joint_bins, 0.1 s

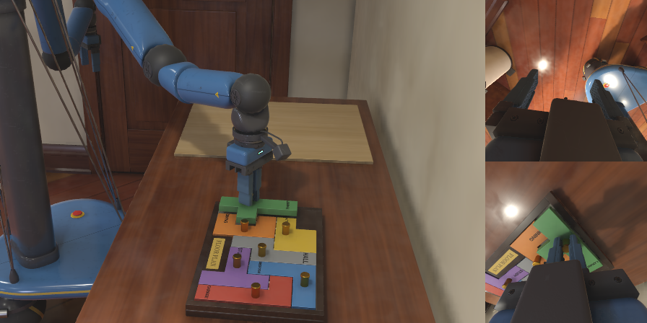R joints 89 55 47 0 -102 163, 89 -850 800, 1 0 -100, 95 30 1, 15. L joints 48 4 111 0 -115 -48, 325 486 693, 0 0 -100, 0 -100 0, 94. Torso joints 512. Base. Camera -593 -1743 1424, 54 72 -44, 81 -59 2

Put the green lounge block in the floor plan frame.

128 127 128 127 129 128 0 128 128 128 128 128 128 255 128 128 128 128
